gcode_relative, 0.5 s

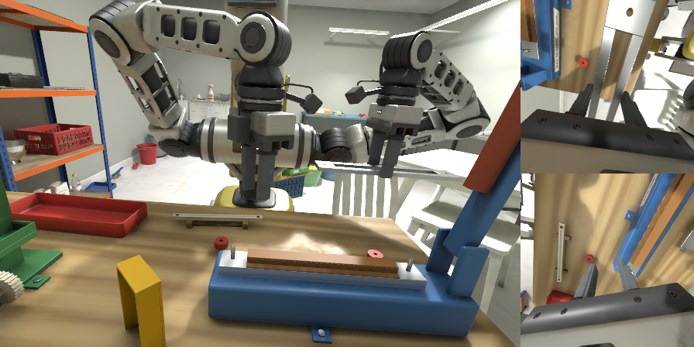R 372 14 148, 0 1 -100, 83 56 0, 36. L 260 257 166, 0 -1 -100, -100 -1 0, 49. Base. Camera 742 23 295, -95 -1 -32, -3 100 7

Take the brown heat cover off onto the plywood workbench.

T1 G91 G1 X61.5 Y82.8 Z-0.5 A-0.2 B0.3 C-26.4 S35.6
T2 G91 G1 X-8.9 Y18.4 Z-36.8 A0.0 B0.0 C0.0 S39.4
